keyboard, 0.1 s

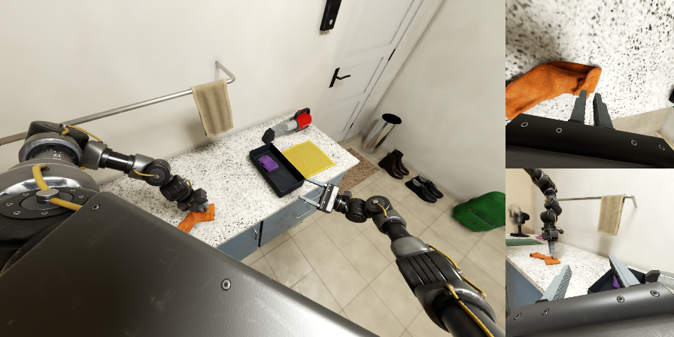R 216 600 363, -90 -9 42, 42 -38 82, 70. L -219 711 329, 26 96 9, 91 -28 31, 14. Base. Head 25 52. Camera 1040, 0 79 62, 100 0 0

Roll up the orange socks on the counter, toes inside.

L> d5 w2 k1 j3
